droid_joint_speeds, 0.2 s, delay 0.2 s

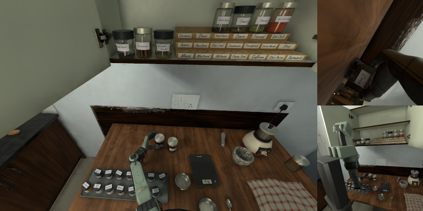R joints -47 16 60 -93 -54 18, 649 270 75, 70 -70 -14, 71 71 0, 97, tips 19 -2 149, 28 113 150, 5 114 150, -16 115 146. Torso joints 671. Base. Head 24 38. Camera 109 35 904, 72 32 -62, 40 -92 0

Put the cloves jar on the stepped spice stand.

[0.00, 0.00, 0.00, 0.00, 0.00, 0.00, 0.34, 0.001, 0.035, 0.000, 0.000, -0.034, 0.000, 0.000, -0.032, 0.000, 0.000, -0.034, 0.000, 0.000, 0.000, 0.000, 0.00, 0.00, 0.00]
